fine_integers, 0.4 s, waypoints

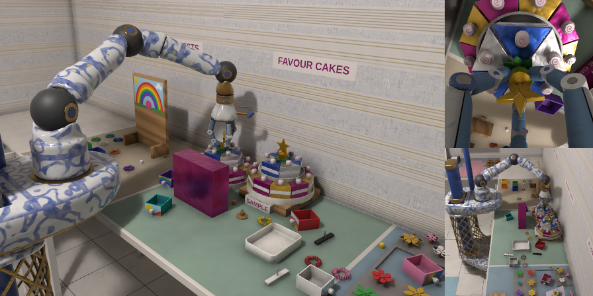R 605 -69 909, -1 0 -100, -100 -8 1, 24, tips 0 -20 145, 18 12 146, -16 9 146. Base. Camera -321 -969 1391, 67 65 -36, 70 -71 2
60524,-6926,90943,23029,-21302,-98,2404,0,-1968,14531,1812,1180,14601,-1646,899,14596,0,0,0

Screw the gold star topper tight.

60559,-7001,91281,29218,-11470,-101,3501,0,-2592,14590,2270,1426,14605,-2211,1360,14580,-2,18,0
